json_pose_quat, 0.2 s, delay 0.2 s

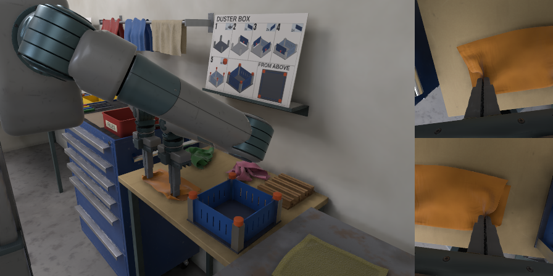R 407 -22 871, 0 0 -100, 12 -99 0, 2. L 387 153 871, 0 0 -100, 13 -99 0, 2. Base. Camera -32 -847 1428, 54 77 -36, 82 -57 1
{"right": {"position": [0.407, -0.022, 0.871], "rotation": [0.002, 0.998, 0.062, 0.000], "gripper": 0.002}, "left": {"position": [0.387, 0.153, 0.871], "rotation": [0.001, 0.998, 0.063, 0.000], "gripper": 0.002}, "base": [0.000, 0.000, 0.000]}

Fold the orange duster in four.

{"right": {"position": [0.405, -0.021, 0.867]}, "left": {"position": [0.384, 0.152, 0.867], "gripper": 0.001}}
